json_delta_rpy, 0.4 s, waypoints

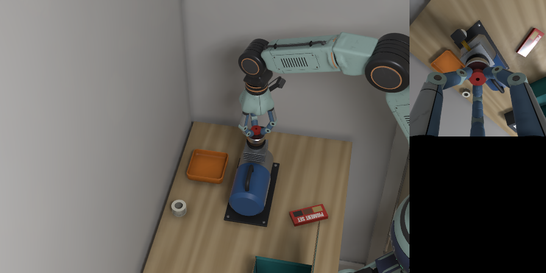R 388 -272 217, 0 0 -100, -3 100 0, 21, tips 0 -18 146, 16 10 146, -17 9 146. Camera 665 1020 1567, -7 -69 -72, -99 15 -4

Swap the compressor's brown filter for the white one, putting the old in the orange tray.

{"arm": {"position": {"x": -0.2, "y": 1.0, "z": 3.3}, "rotation": {"roll": 0.0, "pitch": 0.1, "yaw": 34.9}, "grip": 0.05, "thumb": {"thumb_x": 0.0, "thumb_y": 15.9, "thumb_z": -7.9}, "index": {"index_x": -18.3, "index_y": -12.4, "index_z": -11.9}, "middle": {"middle_x": 20.9, "middle_y": -9.0, "middle_z": -11.0}}}
